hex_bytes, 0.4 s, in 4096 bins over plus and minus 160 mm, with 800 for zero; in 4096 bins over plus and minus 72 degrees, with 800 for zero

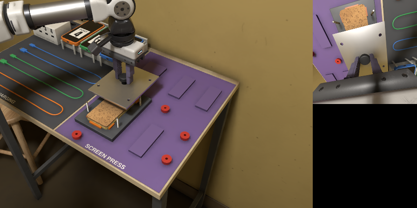R -78 530 665, 0 100 1, -84 -1 54, 29. Base. Camera 1471, 2 69 72, 100 -3 0

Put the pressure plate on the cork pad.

A727D9812800800800DCC800800800
